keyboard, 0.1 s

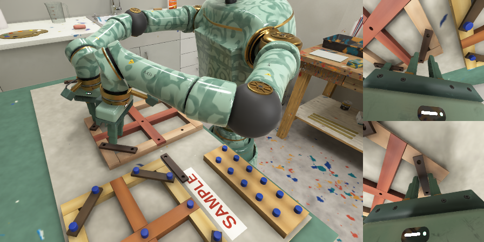R -265 413 565, 0 100 0, -98 0 18, 25. L -173 374 432, -18 98 3, -19 0 -98, 25. Base. Camera 454, 1 60 80, 100 -1 0

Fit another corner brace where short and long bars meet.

R> r7
